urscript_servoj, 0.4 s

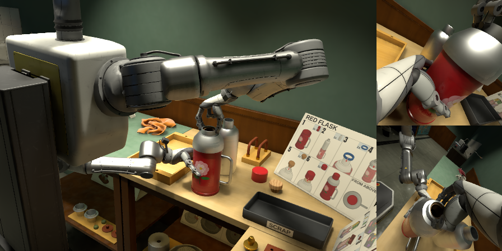R joints 86 56 -102 97 -47 38 115, 550 -77 267, 0 0 -100, -8 100 0, 49, tips 13 18 134, 26 84 135, 6 83 135, -11 43 69. L joints 6 13 -47 94 -19 -16 111, 550 -73 101, 19 -92 -34, -98 -21 0, 104, tips 9 11 132, 25 -111 134, 7 -110 135, -11 -109 132. Torso joints 849. Base. Camera -387 -760 752, 71 59 -38, 65 -76 3
servoj([1.4957, 0.9779, -1.7737, 1.6853, -0.8243, 0.6622, 2.0103]) # right
rq_move(134) # right
set_thumb([0.013, 0.018, 0.134]) # right
set_index([0.026, 0.084, 0.135]) # right
set_middle([0.006, 0.083, 0.135]) # right
set_ring([-0.011, 0.043, 0.069]) # right
servoj([0.1062, 0.2337, -0.8209, 1.6410, -0.3273, -0.2874, 1.9393]) # left
rq_move(0) # left
set_thumb([0.009, 0.011, 0.132]) # left
set_index([0.025, -0.111, 0.134]) # left
set_middle([0.007, -0.110, 0.135]) # left
set_ring([-0.011, -0.109, 0.132]) # left
set_torso([0.849])
set_base([0.000, 0.000, 0.0000])

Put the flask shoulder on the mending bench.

servoj([1.4640, 0.8134, -1.6894, 1.4273, -0.7427, 1.1736, 1.3904]) # right
rq_move(171) # right
set_thumb([0.018, 0.064, 0.118]) # right
set_index([0.023, 0.058, 0.129]) # right
set_middle([0.006, 0.060, 0.128]) # right
set_ring([-0.011, 0.044, 0.064]) # right
servoj([0.1051, 0.2313, -0.8197, 1.6357, -0.3304, -0.2813, 1.9364]) # left
rq_move(32) # left
set_thumb([0.007, -0.029, 0.132]) # left
set_index([0.023, -0.072, 0.137]) # left
set_middle([0.005, -0.091, 0.135]) # left
set_ring([-0.011, -0.100, 0.133]) # left
set_base([0.000, 0.000, 0.0003])
